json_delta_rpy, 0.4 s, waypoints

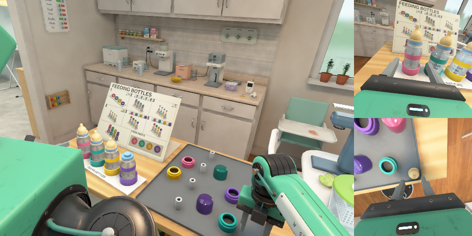R 313 -514 82, 1 0 -100, -35 -94 -1, 45. L 555 186 73, 91 -41 -9, -41 -91 -1, 76. Base. Camera -109 -344 585, 90 13 -42, 17 -98 6

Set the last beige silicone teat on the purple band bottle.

{"right": {"position": {"x": -1.9, "y": -5.6, "z": -6.0}, "rotation": {"roll": -0.3, "pitch": 0.0, "yaw": -0.1}}, "left": {"position": {"x": 0.2, "y": 0.7, "z": -0.6}}, "base": {"forward": -0.3, "left": -0.3, "turn_left": 0.0}}
